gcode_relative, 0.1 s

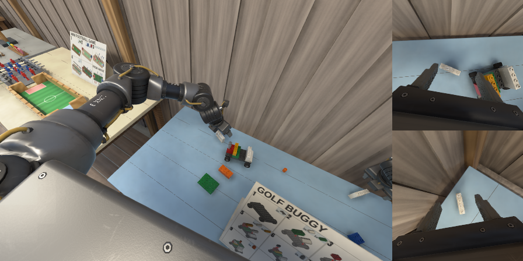R 598 -519 109, 30 -40 -87, -80 -60 0, 74. L 638 110 106, 44 -23 -87, -46 -89 0, 83. Base. Camera 120 31 717, 58 25 -78, 40 -92 0

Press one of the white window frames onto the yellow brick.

T2 G91 G1 X3.2 Y3.1 Z-6.5 A0.0 B0.1 C-2.2 S83.1
